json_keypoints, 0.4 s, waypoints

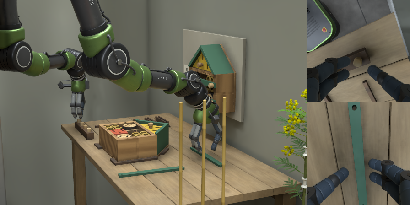R 610 -143 37, 4 -1 -100, -98 17 -4, 31, tips 0 -25 145, 12 24 147, -12 24 146. L 415 437 63, -6 -7 -100, 65 76 -9, 27, tips 0 23 145, 12 -22 147, -12 -22 147. Base. Camera -424 -1413 555, 53 82 -22, 84 -55 -1
{"right": {"points": [605.4, -142.1, 156.9, 635.2, -147.4, 38.0, 584.7, -138.5, 36.0], "thumb": [0.0, -24.7, 145.5], "index": [11.5, 23.7, 146.8], "middle": [-11.5, 23.8, 146.3]}, "left": {"points": [421.6, 445.6, 182.5, 430.1, 455.1, 60.8, 399.3, 419.1, 65.2], "thumb": [0.0, 22.8, 145.4], "index": [11.5, -21.7, 146.6], "middle": [-11.5, -21.9, 147.1]}, "base": [0.0, 0.0, 0.000]}

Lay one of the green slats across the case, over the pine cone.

{"right": {"points": [604.8, -139.0, 136.5, 629.8, -143.8, 17.4, 588.8, -136.1, 15.8], "thumb": [0.0, -19.7, 145.5], "index": [11.5, 18.7, 146.8], "middle": [-11.5, 19.8, 146.3]}, "left": {"points": [421.2, 445.7, 182.7, 429.6, 455.1, 61.0, 399.0, 419.3, 65.4], "thumb": [0.0, 23.3, 145.3], "index": [11.5, -21.5, 146.6], "middle": [-11.5, -22.0, 147.0]}, "base": [0.0, -0.2, 0.000]}
